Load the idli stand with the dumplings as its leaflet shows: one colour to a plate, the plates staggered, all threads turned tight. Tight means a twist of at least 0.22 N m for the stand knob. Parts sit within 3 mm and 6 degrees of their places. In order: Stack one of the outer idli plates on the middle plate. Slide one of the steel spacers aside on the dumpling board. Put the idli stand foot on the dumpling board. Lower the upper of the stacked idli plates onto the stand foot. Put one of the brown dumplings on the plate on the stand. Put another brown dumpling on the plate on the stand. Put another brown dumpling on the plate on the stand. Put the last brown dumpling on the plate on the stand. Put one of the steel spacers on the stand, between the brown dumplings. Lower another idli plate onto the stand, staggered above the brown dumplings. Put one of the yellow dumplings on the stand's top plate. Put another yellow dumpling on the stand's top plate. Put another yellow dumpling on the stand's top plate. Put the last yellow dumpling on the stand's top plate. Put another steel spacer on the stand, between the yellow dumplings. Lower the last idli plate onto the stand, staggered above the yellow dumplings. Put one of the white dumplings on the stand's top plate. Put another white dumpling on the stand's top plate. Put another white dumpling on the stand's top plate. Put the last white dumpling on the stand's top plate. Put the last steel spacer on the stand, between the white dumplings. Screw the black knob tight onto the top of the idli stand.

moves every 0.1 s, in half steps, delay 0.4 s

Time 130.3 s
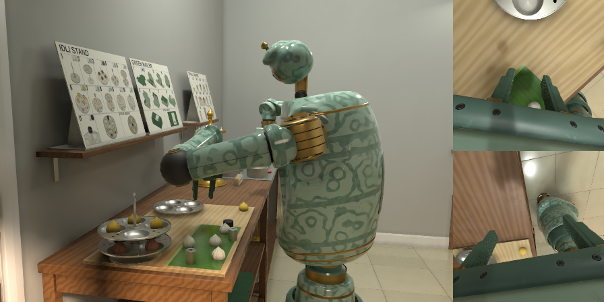C508 R546567673497599484599500486110e616511662 L480586573491596525595501532045e468543489

L575512577510516501500
L575512577510516501500
L575514577510516501500
L571516574510514501503e550528561
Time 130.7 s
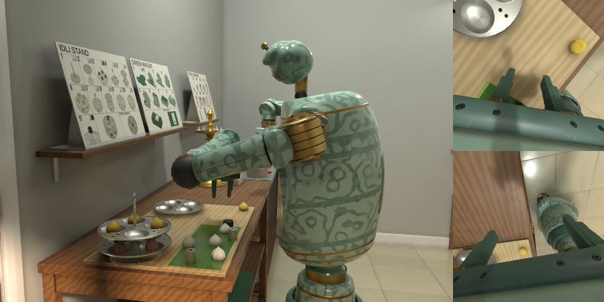C508 R546567673497599484599500486110e616511661 L496588590493594532598500521045e472549505

L554528555510512501500
L532538534508512501500
L513528515
L502510504
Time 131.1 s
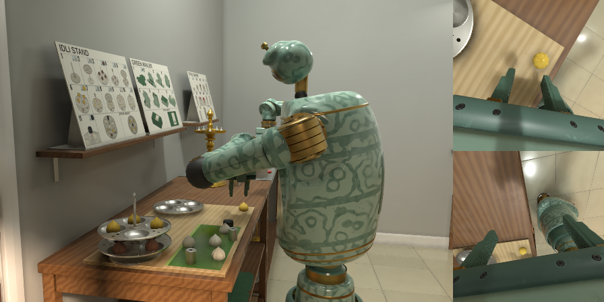C508 R546567673497599484599500486110e617511661 L513592608497592540600500508048e483554523

L500500498502500500500
hold
hold
hold
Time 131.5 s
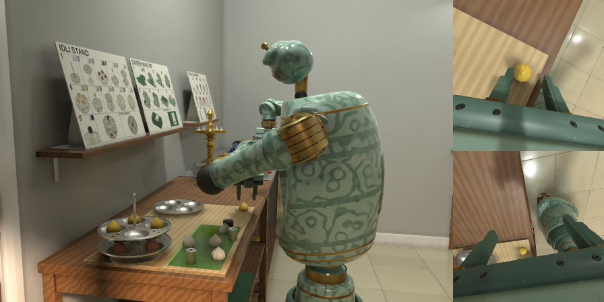C508 R546567673497599484599500486110e616511661 L518597613498590543600500503048e488559526

L491518509
L481536515
L485542513
L494538504500500500486
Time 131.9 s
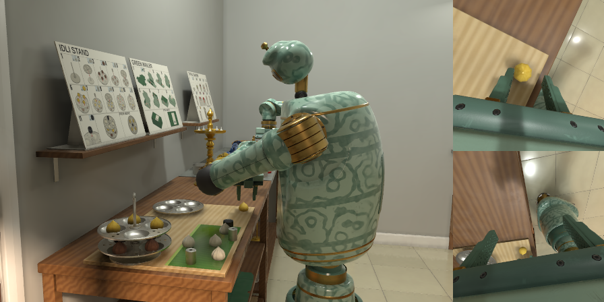C508 R546567673497599484599500486110e617511661 L518597613498590544600500503048e487559525

L500524500
L500510498
hold
hold
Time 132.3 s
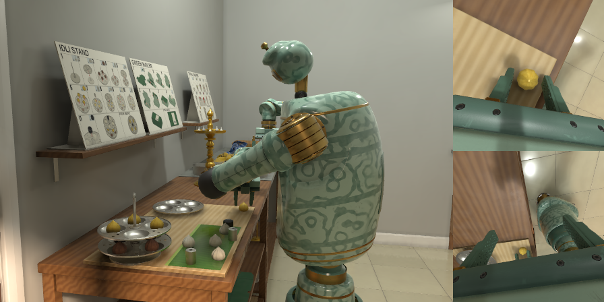C508 R546567673497599484599500486110e617511661 L515605616499590543600500503046e490562525

hold
hold
hold
hold
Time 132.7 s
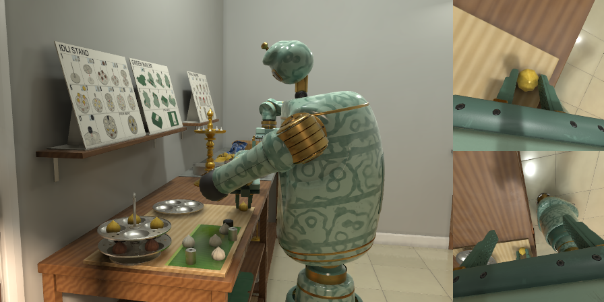C508 R546567673497599484599500486110e617511661 L515606615499590544600500503034e490563525

L500500500
L500496500
L500488500
L500478498
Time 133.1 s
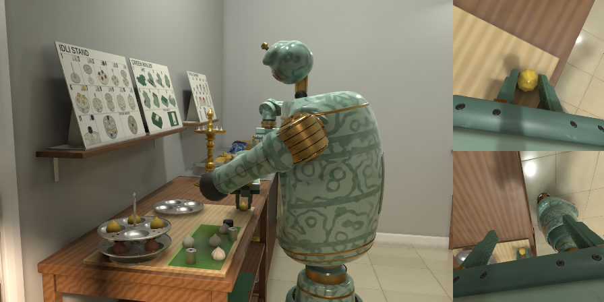C508 R546567673497599484599500486110e617511661 L515606615499590543600500503034e490563525

L500460498
L497442492
L484438467
L466448436
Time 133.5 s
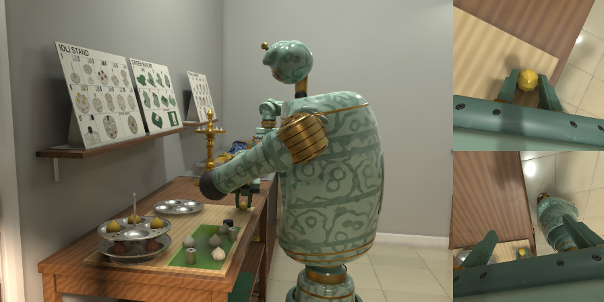C508 R546567673497599484599500486110e617511661 L515605615498590543600500503034e490563525

L455462417
L452474409
L450482407
L450482407e466496404
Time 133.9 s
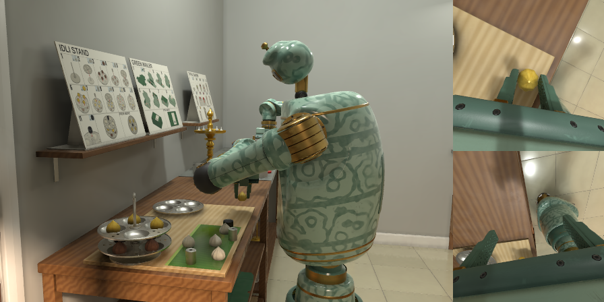C508 R546567674497599484599500486110e617511661 L511593609498590544600501503034e483556520

L450482405
L450484405
L450484407
L450482407
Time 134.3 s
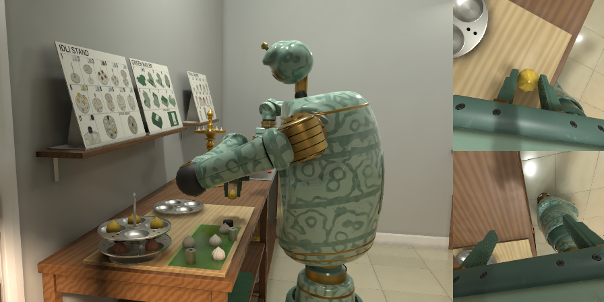C508 R546567673497599484599500486110e617511661 L501588590498590544600500503034e474555501

L450482405e501490394
L450482405
L452484405
L452482407
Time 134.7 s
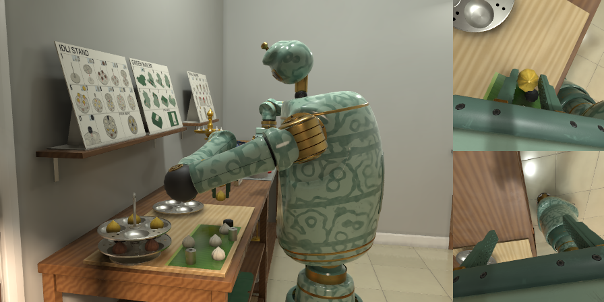C508 R546567673497599484599500486110e617511661 L491584570498590544600501503034e470552480

L450484407
L448484407
L444486407
L442486409
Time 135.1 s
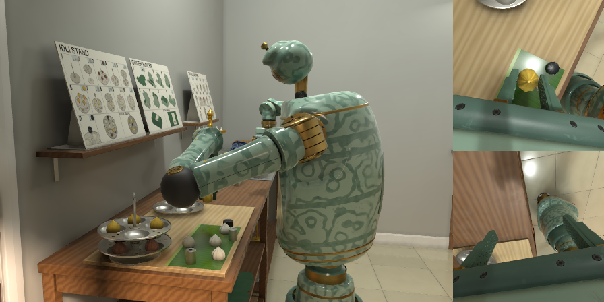C508 R546567673497599484599500486110e617511661 L480580550498590544600501503034e473549457

L442488411
L440488412
L436490414
L435492416
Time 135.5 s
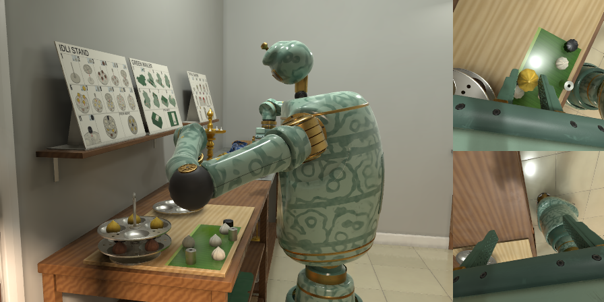C508 R546567673497599484599500486110e617511661 L469577531498590544600500503034e482544438

L435494418
L433496418
L433502420
L439514426
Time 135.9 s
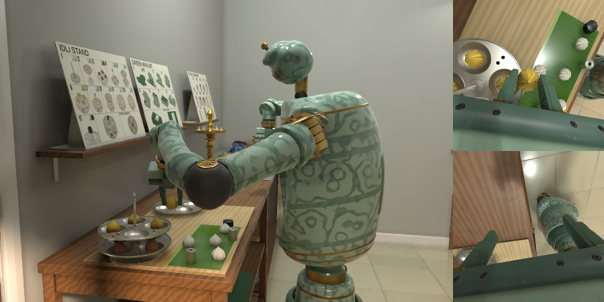C508 R546567673497599484599500486110e617511661 L458575515498590544600500503034e489541429

L459534449
L480546473
L493534490
hold
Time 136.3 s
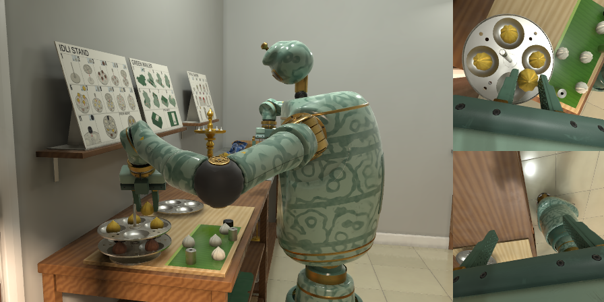C508 R546567673497599484599500486110e617511661 L442575496499590544600500503034e494539423

L500502500
hold
hold
hold
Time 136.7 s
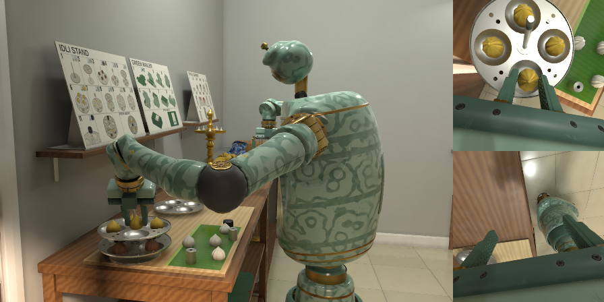C508 R546567673497599484599500486110e617511661 L439582492498590543600500503034e495541423

L500510502
L500522502
L500528502
L500524500500500500507
L500514500
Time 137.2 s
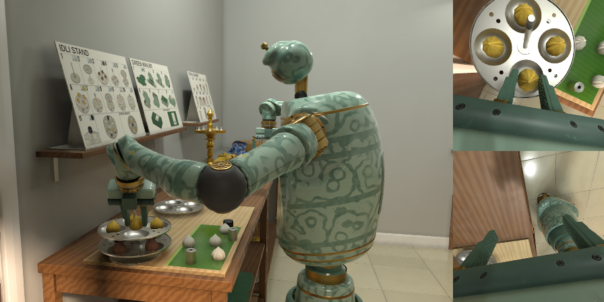C508 R546567673497599484599500486110e616511661 L439583493498590543600501503034e495541423

hold
hold
L502494500
L502468500502500500500
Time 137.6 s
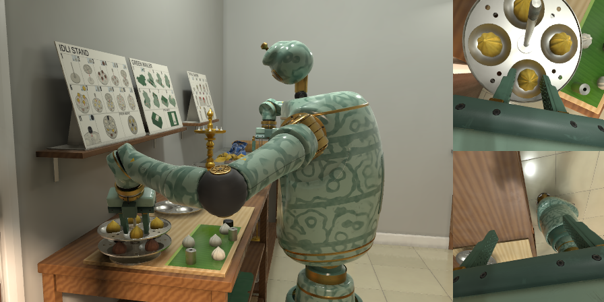C508 R546567673497599484599500486110e616511661 L439587493499590543600500503041e495543423

L508444499504500500500
L542450497510500499500
L580476493516500499500
L604508489520500499500
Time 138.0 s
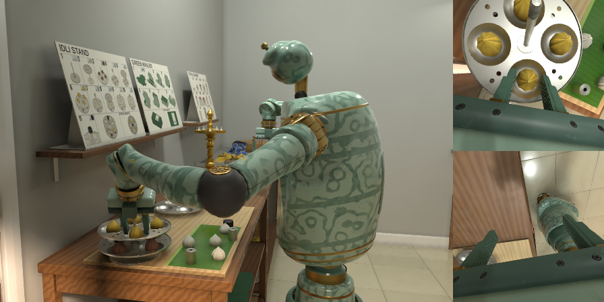C508 R546567673497599484599500486110e616511661 L439585493498590544600500503041e495542423

L608528493518500501500
L604542501518500501500
L597548510518500499500
L573554511516502499500
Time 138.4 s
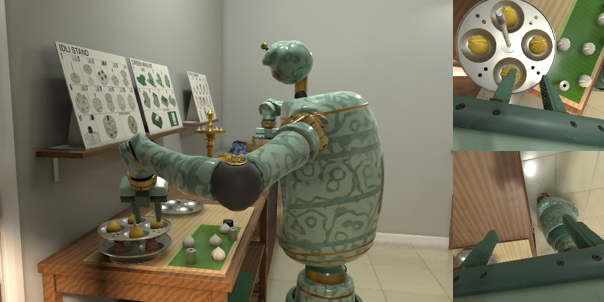C508 R546567673497599484599500486110e616511661 L453580492498585552600500503041e507536414

L547554507512502499500
L522536503508500499500
hold
hold
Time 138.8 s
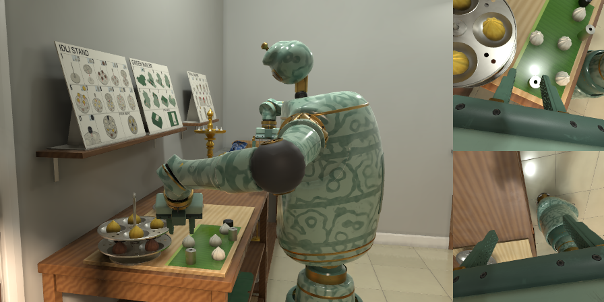C508 R546567673497599484599500486110e617511661 L472589493498579562600500503041e520527408

hold
L498520504
L498540506500500500496
L498546504
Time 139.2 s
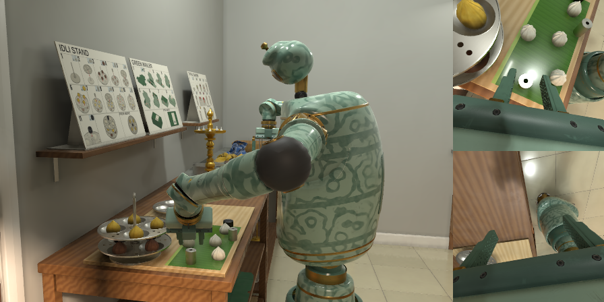C508 R546567673497599484599500486110e616511661 L475594494498576565600500503041e521527408

L500540502
L502524500
L502508500500500500463
hold
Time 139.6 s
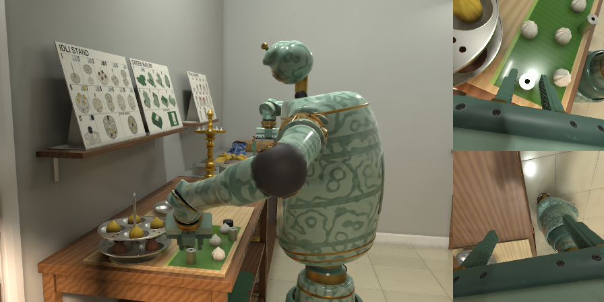C508 R546567673497599484599500486110e616511661 L474601495498576565600500503037e519531408

hold
hold
L500494500
L500472500
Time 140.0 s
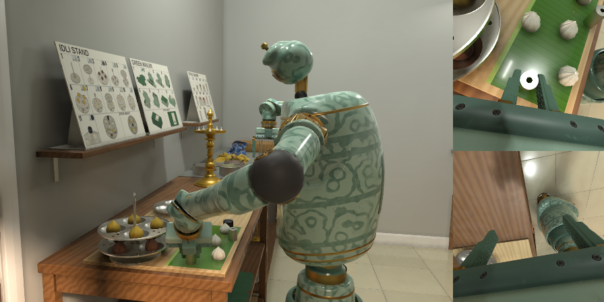C508 R546567673497599484599500486110e616511661 L474604495498576565600500503026e518533409

L498446500500498500500
L482422503500484500500
L464412506500470500500
L448412509500466500500
L439418512500470500500
L431422514500474500500
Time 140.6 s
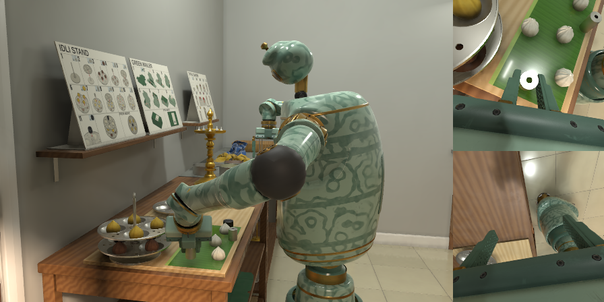C508 R546567673497599484599500486110e616511661 L474596495497577564600500505026e520528408

L427424517500474500500
L425424519502470500500
L425426523500468500500
L424432529500464500500
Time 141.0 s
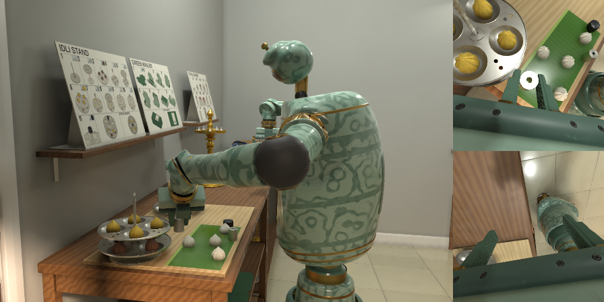C508 R546567673497599484599500486110e616511661 L462578497482577561596500528026e518528409

L424440533500462502500
L436462532500466502500
L454482527500472502500
L477496515
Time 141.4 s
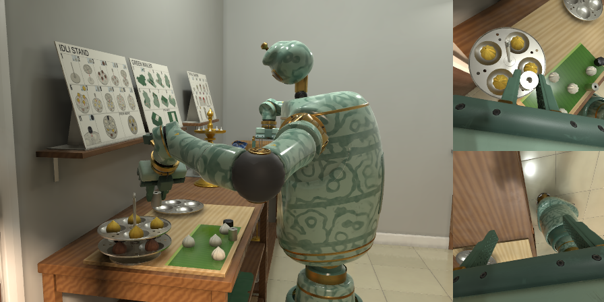C508 R546567673497599484599500486110e616511661 L447562501470577556588500548026e504536415

L492500504
L500500500500500500500
hold
hold
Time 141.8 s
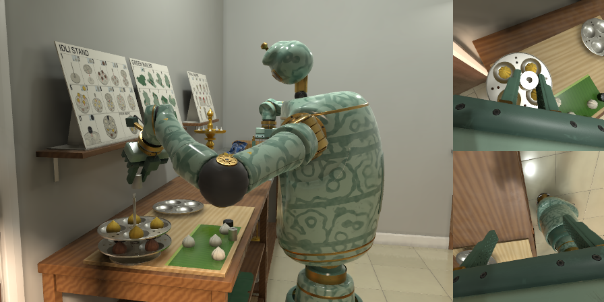C508 R546567673497599484599500486110e616511661 L434555507458577548575500566026e494538423

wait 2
L500508500
L500514500
L500518500
L500516500
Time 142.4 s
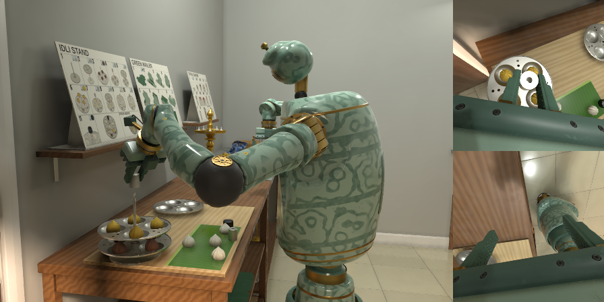C508 R546567673497599484599500486110e617511661 L434556507457577548575500566026e494538424

L500518500
L500516500
hold
L502502500
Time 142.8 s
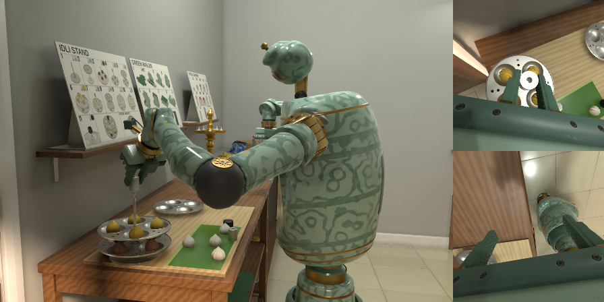C508 R546567673497599484599500486110e616511661 L434559507457577548575500566026e494540423

hold
hold
L500508500
L500514500
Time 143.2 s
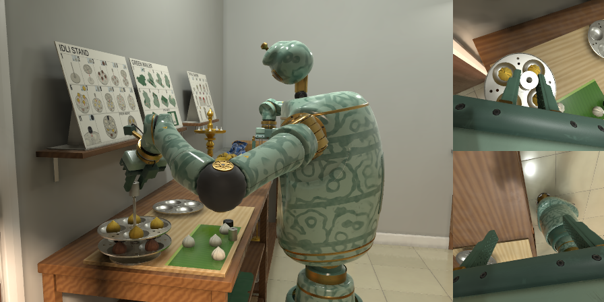C508 R546567673497599484599500486110e616511661 L434561507457577548575500566026e495540423

L500518498
L502516498
L502516498
hold
hold
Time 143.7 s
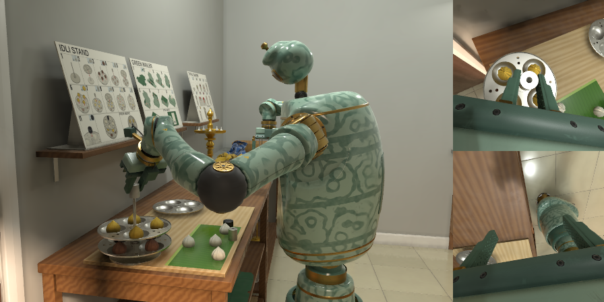C508 R546567673497599484599500486110e617511661 L434563507457576548575500566026e495541423

hold
R477506485498506500500 L500520500
R452512469498514500500 L500542500
R429516454498520500500 L500556500e510514497
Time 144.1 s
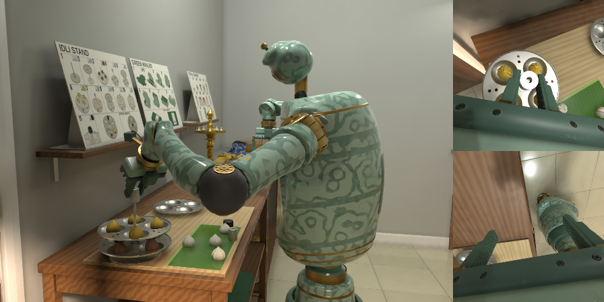C508 R546567673497599484599500486110e616511661 L434565507457577548575500566026e496542423

R416518445498524500500 L502556500e510512497
R410520442498524500500 L502550500
R410520442498524502500 L502542500
R410520442496526502500 L502532500
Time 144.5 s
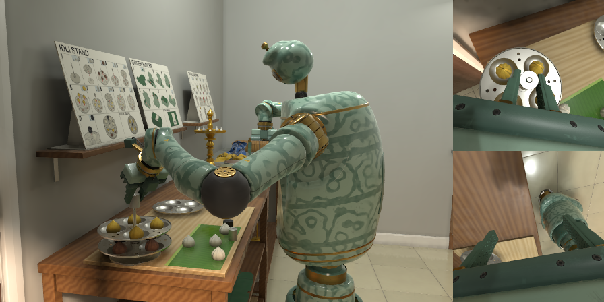C508 R537569668496598483597500477110e611514666 L434573507457577548575500566026e497544422

R410520442496526502500 L502522500500500500514
R410522442496526502500 L502512500
R410522442498524502500 L502502498
R410520444498524502500 L509484489
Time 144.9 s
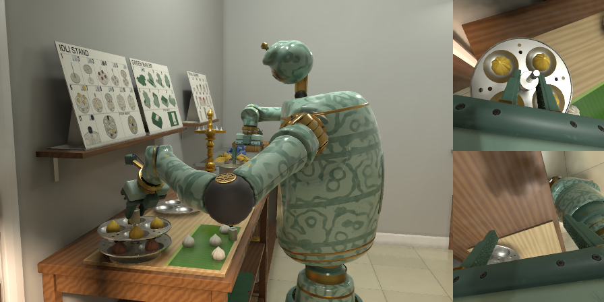C508 R518573656493598483592500460110e594520675 L434582507457577548575500566026e499547422

R410520444498526504500 L517466479
R410520442498526504500 L526452468
R410520442498524504497e399524488 L528444468500500500505
R410520444498524502500 L511448491496506498500
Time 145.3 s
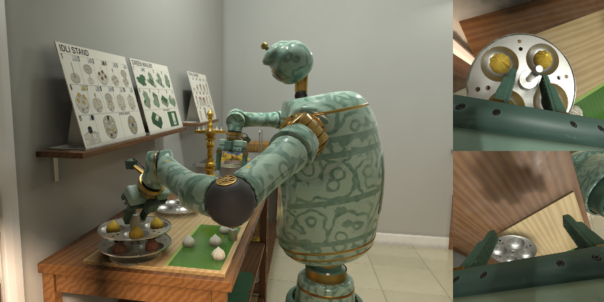C508 R499578644489598483583499444110e573526679 L435583507457577548575500566040e500547421

R410520446498526502500 L487456523492514497507
R408524446498526504500 L462470557488522495500
R408524446498526504500 L449480577486528493511
R412526445498526504500 L452482591482532493500
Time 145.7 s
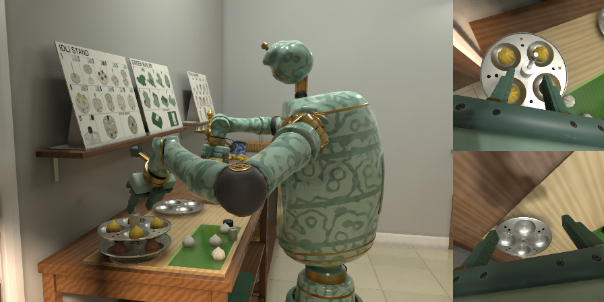C508 R480583631485598484571500430107e551532677 L439572502458577548576501565045e503540417

R419532449498524504500 L466482596480534495508
R444544466500520504500 L488480599480534499500
R471550482500516502500 L506480602480532501508
R490534495500510502500 L524478601482528501500
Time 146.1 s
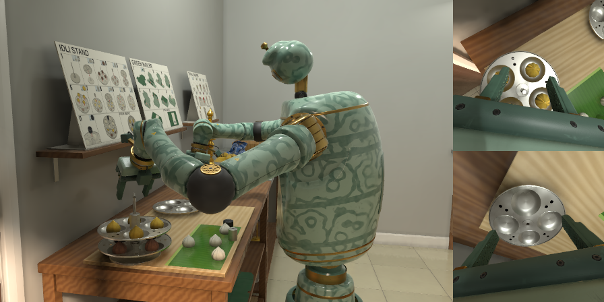C508 R461588620481597486557500418107e532538668 L430567516471584546587503550064e484543434

R498514500 L536478600484526501508
L542480596484526501500
L546480593484528503508
L546480593484528503500
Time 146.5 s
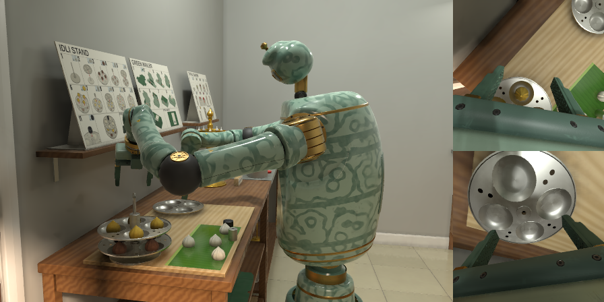C508 R453597614478597488547500412107e524543662 L430563537482590539596507527080e471538456

L546482593482528505510
L546496591482530507500
L543514583482532507504
L528538554486528507500
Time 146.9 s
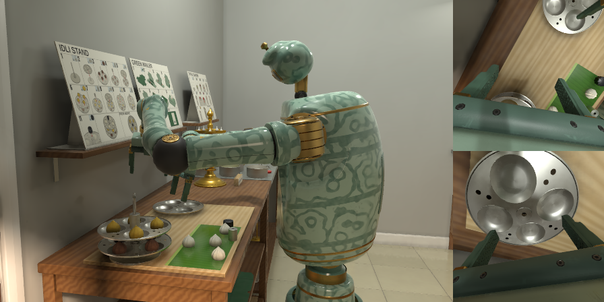C508 R453597615478597489546500411107e525544662 L439559558488594531599510506096e466531476

L512550523490518505500
L504536504496508502500
L502512500
hold
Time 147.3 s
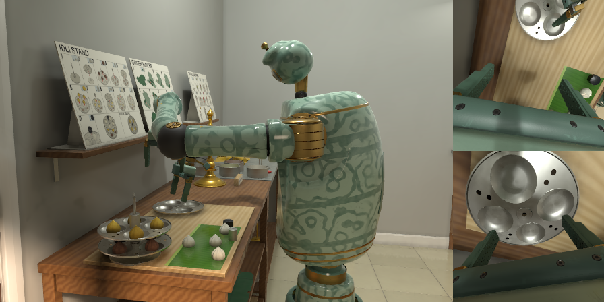C508 R453597615477597488546500411107e525544662 L446562574490597521598514483110e466528495

hold
R496518502
R492536503
R494542502
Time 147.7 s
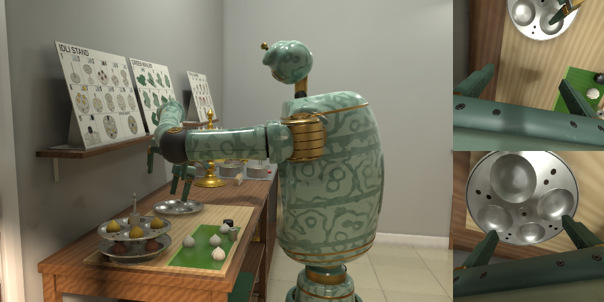C508 R453597615477597488546500411107e525544662 L447567575489598519597515479110e466531496

R494536502
R498530502
R500522500
R502512498500494502500
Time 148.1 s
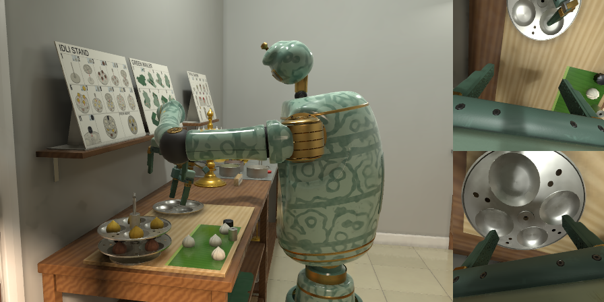C508 R452603615478597488546500411107e524547661 L447567575489597520597515479110e466531496

R502502498500486502500
R502502498500478500500
R502502498500472500500
R504502498502470500500
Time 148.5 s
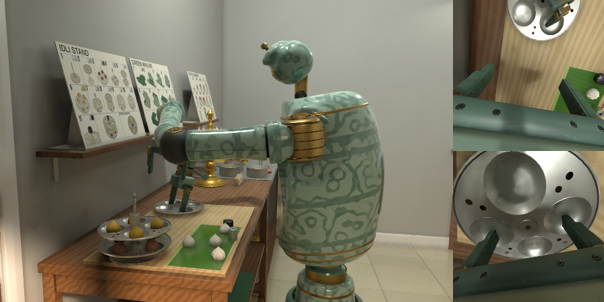C508 R451608615478597488547500412107e524549660 L447567575489597520597515479110e466531496

R504502498502468500500
R504502496502468500500
R502502496500468500500
R502502496500468500500
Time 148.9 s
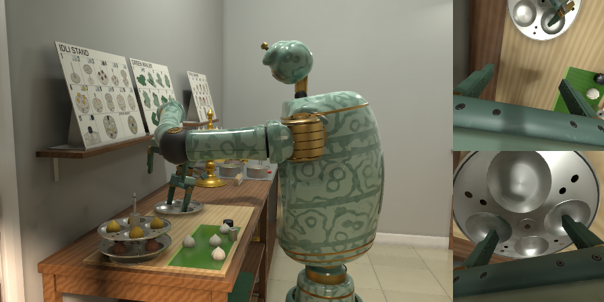C508 R452608615480597484563500422107e524548660 L447567575489597520597515479110e466531496

R504502496500470500500
R504502498502476500500
R502502498502482500500
R502502498500488500500
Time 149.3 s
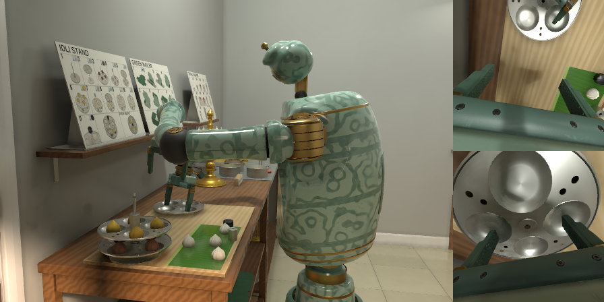C508 R452608614484597479579500439107e523547660 L447567575489597520597515479110e466531496

R502500498
R502484500e498486504
R502464498
R500446498
